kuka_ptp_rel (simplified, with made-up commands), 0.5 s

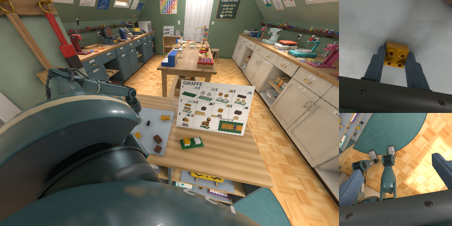R joints -24 133 30 118 -55 72 -137, 379 -263 316, 0 0 -100, 0 -100 0, 110. L joints 89 95 -125 77 99 -55 -72, 265 647 26, 0 1 -100, 78 63 1, 31. Torso joints 458. Base. Head 50 41. Camera 83 65 573, 48 58 -66, 77 -64 0

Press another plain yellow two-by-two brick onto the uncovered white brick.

R: PTP_REL {A1 0.04, A2 -0.05, A3 -0.03, A4 0.04, A5 -0.02, A6 0.00, A7 0.00}
L: PTP_REL {A1 0.84, A2 1.92, A3 2.88, A4 1.88, A5 -2.37, A6 -3.32, A7 0.92}
L: GRIP(0.1)
